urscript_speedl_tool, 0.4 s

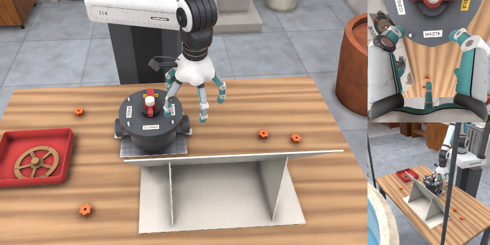R 28 566 566, -1 100 -1, 79 1 61, 139, tips 0 -82 146, 71 -23 147, 44 61 147, -45 61 147, -69 -23 147. Camera 724, 1 76 65, 100 -1 0

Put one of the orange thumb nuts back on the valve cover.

speedl(in_tool([-0.064, 0.075, 0.016, 0.01, 0.02, -0.15]), a=5)
rq_move(82)
set_thumb([0.000, 0.033, 0.001])
set_index([-0.034, 0.012, 0.000])
set_middle([-0.021, -0.028, 0.000])
set_ring([0.021, -0.027, 0.000])
set_little([0.032, 0.012, 0.000])
